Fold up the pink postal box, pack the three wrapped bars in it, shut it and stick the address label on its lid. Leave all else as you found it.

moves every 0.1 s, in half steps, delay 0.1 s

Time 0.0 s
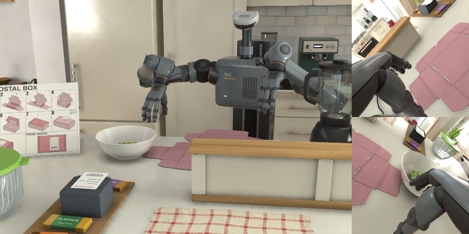C516 R478621680500600501454501411096t517487622i529606624m506607625r482607621e462598783 L584601636501600501546499589096t517513622i529394623m506393625r482393621e664607679

hold
R500496500 L500496500
R500490500e500490500 L500490500e500490500
R500480500e500478500 L500480500e500478500
R500468500e500468500 L500470502e502468500
R500460502e500464500 L502460502e498462500
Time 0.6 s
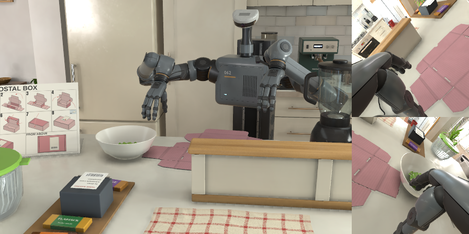C516 R478616680500600501454501411096t517487622i529606624m506607625r482607621e462593782 L584596636501600501546499589096t517513622i529394623m506393625r482393621e664603679

R500452502e500458500 L502452500e496456499
R502448500e500452498 L500448500e497452497
R502454500e500456498 L500454500e498456498
R500464500e500464500 L500462500e500462500
R500462500e500462500 L500462500e500462500
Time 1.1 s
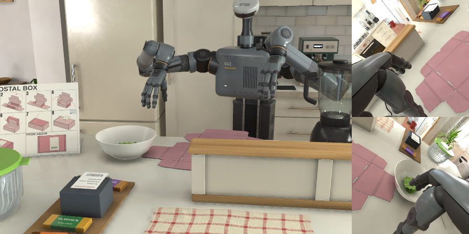C516 R478604680500600501454501411096t517487622i529606624m506607625r482607621e462582782 L584584636501600501546499589096t517513622i529394623m506393625r482393621e663591679

R500462500e500462500 L500464500e500462500
R500464500e500464500 L500464500e500464500
R500464500e500464500 L500464500e500464500
R500464500e500464500 L500464500e500464500
R500464500e500464500 L500464502e500464500
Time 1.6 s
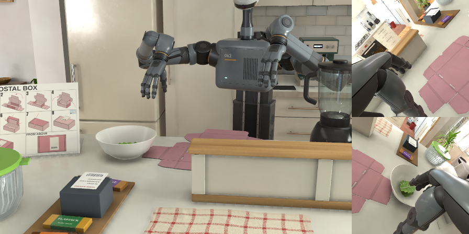C516 R478593680500600501454501411096t517487622i529606624m506607625r482607621e462571782 L584574636501600501546499589096t517513622i529394623m506393625r482393621e663581679

R500464500e500464500 L500464502e500464500
R500464500e500464500 L500464500e500464500
R502464500e500464500 L500464500e500466500
R502466500e500464500 L500466500e500466500
R500466500e500466500 L500466500e500466500
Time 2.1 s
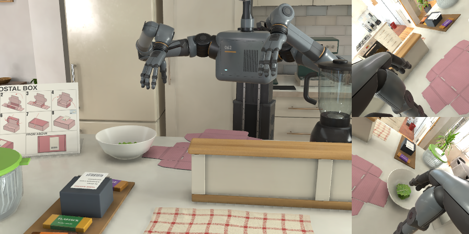C516 R479584680500600501454501411096t517487622i529606624m506607625r482607621e462561782 L584564636501600501546499589096t517513622i529394623m506393625r482393621e663571679

R500464500e500466500 L500464500e500466500
R500464502e500466500 L500464500e500464500
R500468502e500466502 L500468500e502466502
R500462500e500462500 L502462500e502462502
R500456500e500456500 L502456502e500458500
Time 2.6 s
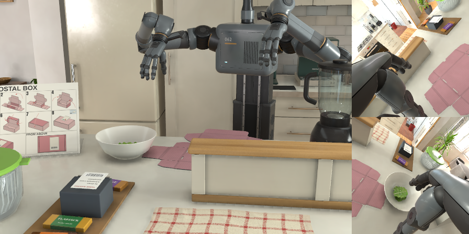C516 R478574680500600501454501411096t517487622i529606624m506607625r482607621e462552782 L584554636501600501546499589096t517513622i529394623m506393625r482393621e663561679

R500460500e500458500 L500460502e500460500
R500468500e500464502 L500468500e503464503
R500478500e500472502 L500478500e505472503
R500490500e500486502 L500490500e502486502
hold
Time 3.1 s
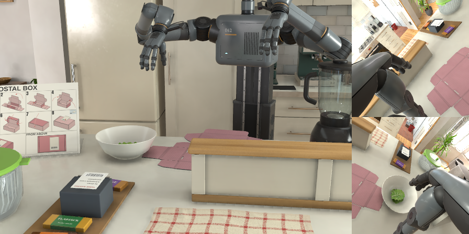C516 R478566680500600501454501411096t517487622i529606623m506607625r482607621e462543783 L584546636501600501546499589096t517513622i529394623m506393625r482393621e664552680

hold
hold
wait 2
R504498499498500498500
R511498496495502493500
R520498492493502486500e500500502
